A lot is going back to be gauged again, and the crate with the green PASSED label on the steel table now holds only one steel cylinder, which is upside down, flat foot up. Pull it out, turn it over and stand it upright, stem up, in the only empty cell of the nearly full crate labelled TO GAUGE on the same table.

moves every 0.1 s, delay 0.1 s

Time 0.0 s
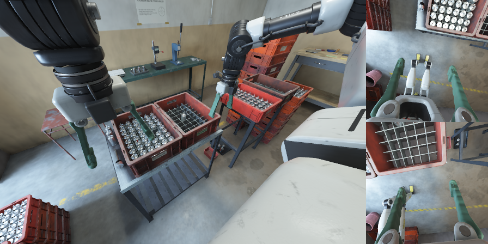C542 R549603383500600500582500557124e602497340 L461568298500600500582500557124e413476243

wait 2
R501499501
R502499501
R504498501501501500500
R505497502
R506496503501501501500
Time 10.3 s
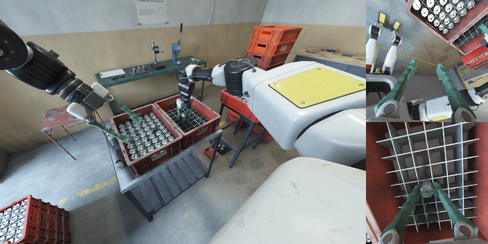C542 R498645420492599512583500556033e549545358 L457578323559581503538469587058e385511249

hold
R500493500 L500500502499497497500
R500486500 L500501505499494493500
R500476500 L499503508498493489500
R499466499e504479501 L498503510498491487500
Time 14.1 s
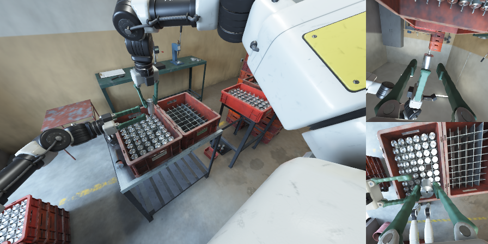C542 R458587377494599510582500557033e531501343 L450593370582500557443500582058e387580247

R499497500499500497500e487495491 L528499520
Re492498495 L525498518
L517498512
L508499506
hold
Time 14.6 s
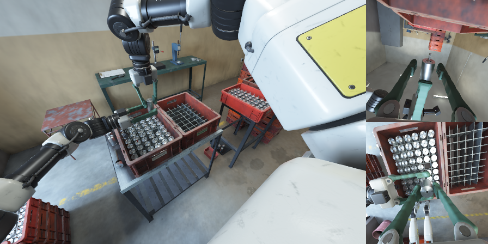C542 R458587377497600508582498557033e526499340 L461593379582500557443500582058e398578255

hold
L500500499500500500460
L500500499500500500460
L501500500500500500460
L500500500500500500460
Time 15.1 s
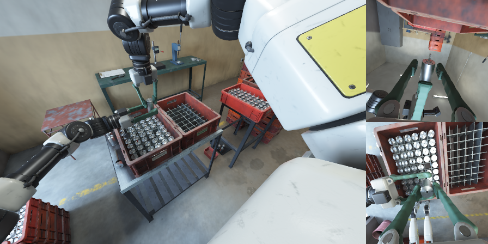C542 R458587377497600508582498557033e526499340 L461593379582500557443500582048e398578256

R500498500 L500500499500500500471
L500500499
hold
R500498501500500500500
hold
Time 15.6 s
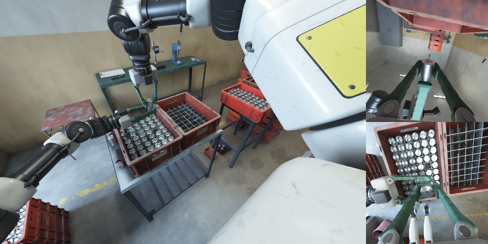C542 R458587377497600508582498557033e526499340 L461593379582500558442500582027e398578256

R500498500
hold
hold
R500499500500500500515
hold
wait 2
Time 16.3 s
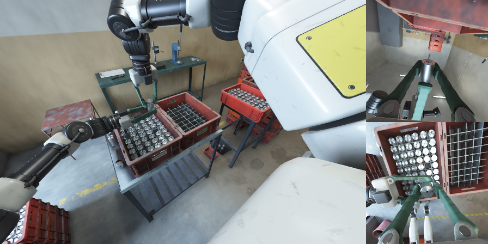C542 R458586377497600508582498557041e526499340 L462594379582500557443501582027e398579256

hold
R501498500
R500494500 L500498500498500498500
R500487500499500500500 L500498500485500489500
R501483499497500499500e491489489 L500499500471500480500
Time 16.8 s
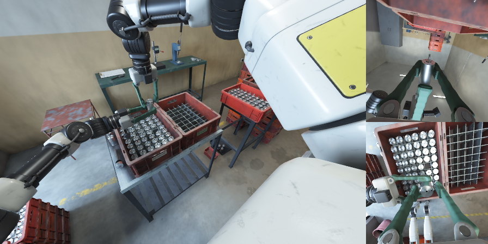C542 R458585377497600508582498557048e525498339 L461593379582500557443502582027e398579256

R501482499496500498500e487488485 L500499500462500474500
R500481500497500498500e485491485 L500498499458500471500
R500486500497500498500e486495487 L501498499457500469500
R501491500497500499500e488496490 L500499500456500469500
R500496499 L501499500456501469500
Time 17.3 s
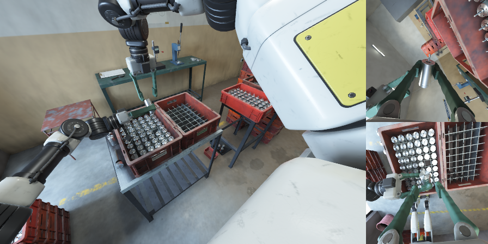C542 R458576377499600502582499557048e519494333 L461593379581499558464578552027e403581258

R500499499499500500474 L500499500457501470500
L501498500457500470500
L500498500456500470500
L500499499456500469500
L500499500457500469500e511489509
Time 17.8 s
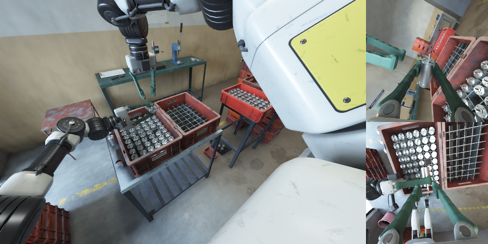C542 R458575377500600500582501557024e517493331 L461593379581500558520594472027e409579261

L501499500457500470500
L502498499457501470500
L500499499461501473500e503489506
L500499500467500477500e501497502
L500499500479500486500
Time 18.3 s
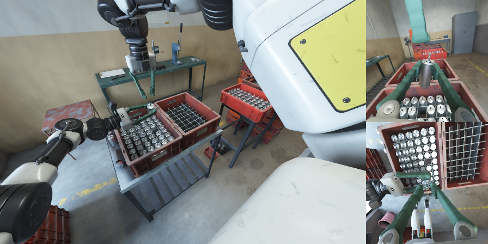C542 R458575377500600500582501557022e517493331 L461593379582500558556522420027e413574265

R500499500 Le500500499
hold
L499500500500500500500
L499499500
hold
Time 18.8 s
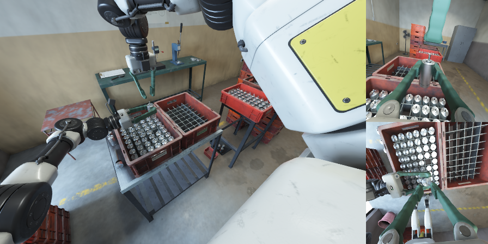C542 R458575377500600500582500557022e517493331 L461593379582500558558499418027e413574265

hold
R500506499
R500512499501501500500
R500518499
R500520499
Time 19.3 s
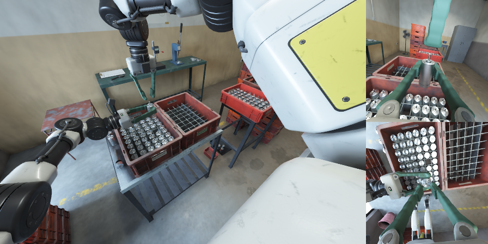C542 R458578377500600500582500557022e518494333 L461593379582500558558499418027e413574265

R501517499
R501512499
R500506499500500500500
hold
hold
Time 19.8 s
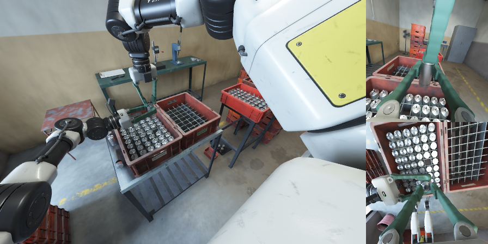C542 R458586376500600500582500557022e520498336 L461593379582500558558499418027e413574265

R500499500500500500478
hold
hold
hold
hold
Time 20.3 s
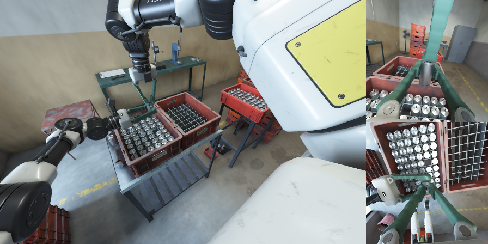C542 R458586376500600500582500557005e520498336 L461593379582500558558499418027e413574265

hold
hold
hold
L500499499500500500525
hold
hold
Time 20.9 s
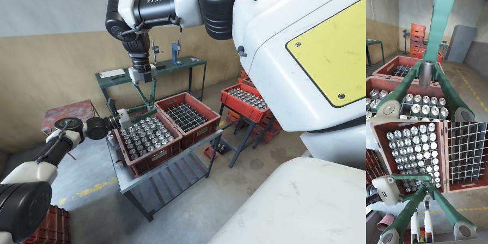C542 R458586376500600500582500557004e520498336 L462593379582501558558499418027e413574265

hold
hold
hold
R500498499 L498500498
L493499495
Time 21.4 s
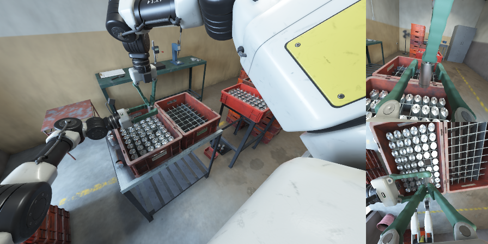C542 R458586377500600500582500557004e520498336 L461593379582500558558499418052e413574265

L486498491e489520487
L477497484
R499500501 L469496478
R498504505 L465494475501500499500e475519476
R497512511 L465494475e471514475
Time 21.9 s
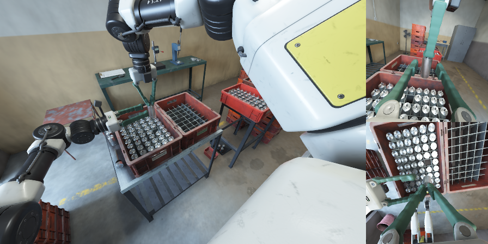C542 R458587377500600500582500557004e520498336 L449591371581501558558499419052e406584258

R495521518 L468495476e471508477
R494530522 L473497481e476503482
R493536522 L482498487e483500488
R494539518 L490498493
R497538512
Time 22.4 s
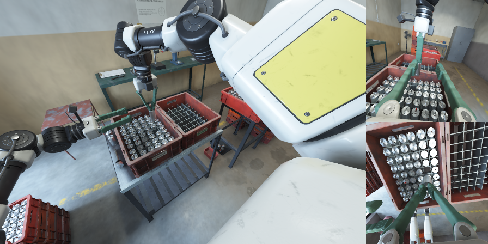C542 R455603387500600500582500557004e511511337 L435590361581500558558500419052e393589246

R499532506 L500499499
R500521503 L501499499
R500511500
R500504499
hold
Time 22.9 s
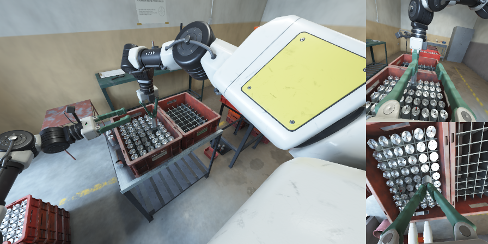C542 R454617390500600500582500557004e508523338 L435589360581500558558500419052e392589245

R500498500
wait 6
R500497499 L499500500
R500496499
L500499499
hold
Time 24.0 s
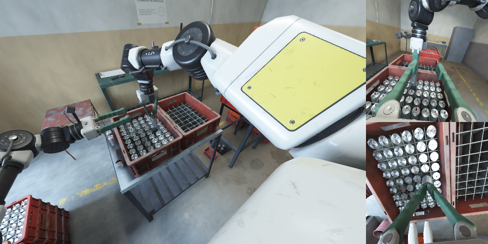C542 R454616390500600500582500557004e508523338 L434589361582500558558500418052e392588246

hold
R500506499
R500514499
R500521499
R500524500
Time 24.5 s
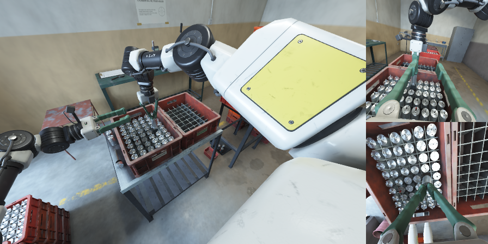C542 R454620390500600500582500557004e508525339 L435589360582500558558500418052e392589245

R500526499
R500524499
R500519500e497519500
R500514500e495519499
R500511499e496513499
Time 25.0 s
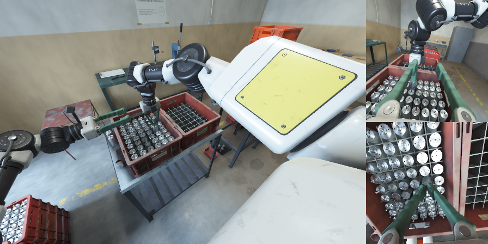C542 R454633389500600500582500557004e507535340 L435589360581500558558500419052e392589245

R500510500e499508499
R500509500e498506500
R500509500e498505500
R500508500
R500507500
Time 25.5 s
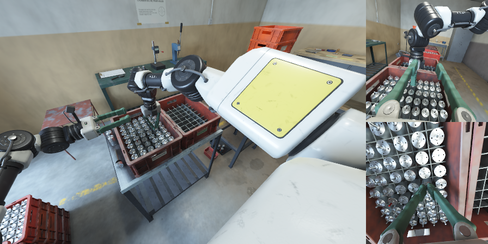C542 R454640389500600500582500557004e506540339 L435589360582500558558500418052e392589245

R500503500
R500501499
hold
hold
R500501500499499500516
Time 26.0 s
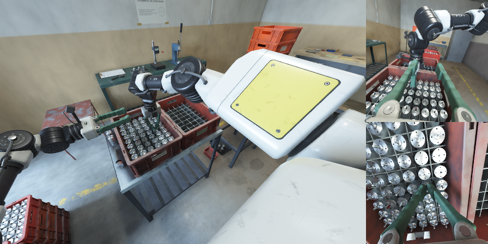C542 R454642390500600501582500557004e506542339 L435589360582500558558500418052e392589246

hold
R500501499500500500500
hold
R500499500
R500494500
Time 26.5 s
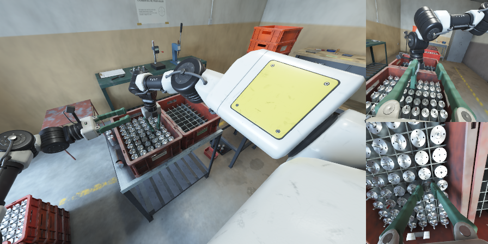C542 R454642389500600500582500557022e506542339 L435589360582500558558500418052e392589245

R500487500
R501475499
R503466497500500500523
R506459494 L500500500
R508457491
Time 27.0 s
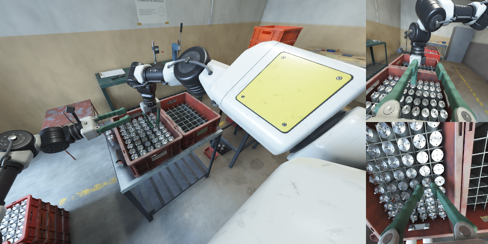C542 R454632389500600501582500557023e509534341 L435589360582500558558500418052e392589245

R509458490e518466505
R508464490e514470501 Le499499500
R506474493
R505486495
R501490499
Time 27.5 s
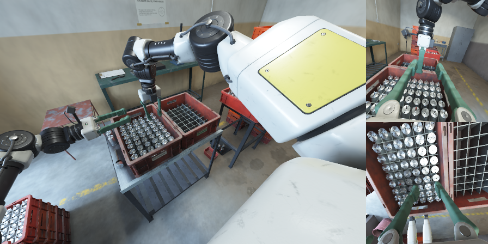C542 R459612384500600501582500557045e518518344 L435590361582500558558499418052e392589246

hold
hold
hold
hold
R500501500
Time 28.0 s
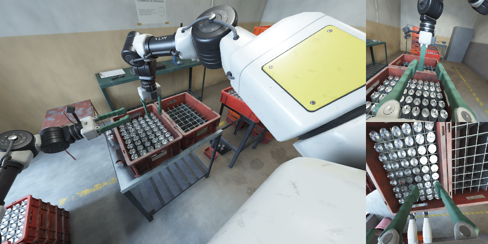C542 R459610384500600500582500557045e519516344 L434589361582500558558500418052e392589245

R500502501
hold
hold
hold
hold
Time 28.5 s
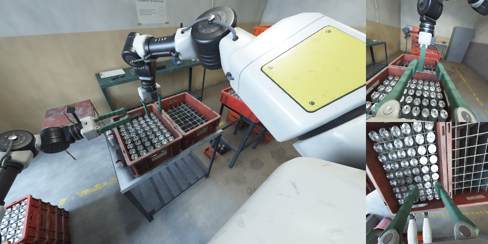C542 R459610384500600500582500557045e519517344 L434589361582500558558500418052e392589245

hold
hold
hold
hold
hold
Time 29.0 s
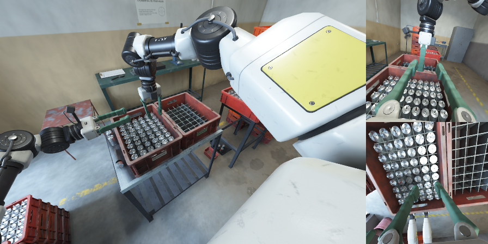C542 R459610384500600500582500557045e519517344 L434589361582500558558500418052e392589245

done
